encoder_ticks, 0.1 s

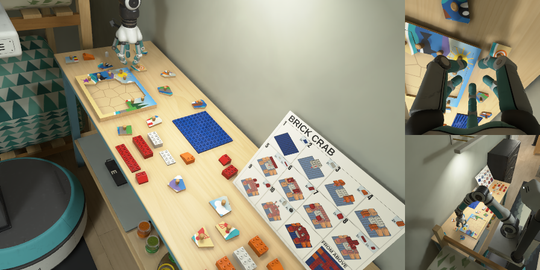R joints -2 41 106 2 32 37, 586 43 91, 0 0 -100, 81 -58 0, 46, tips 0 -31 146, 30 -10 146, 18 25 147, -18 25 147, -29 -10 146. Torso joints 715. Base. Camera 71 -1067 792, 51 55 -67, 81 -56 16
2022,2512,3258,2067,2414,2465,46,0,-31,146,30,-10,146,18,25,147,-18,25,147,-29,-10,146,715,0,0,2048

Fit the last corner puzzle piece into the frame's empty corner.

2024,2567,3153,2073,2459,2653,47,0,-31,147,31,-10,146,18,26,147,-19,26,147,-29,-10,147,715,0,0,2048
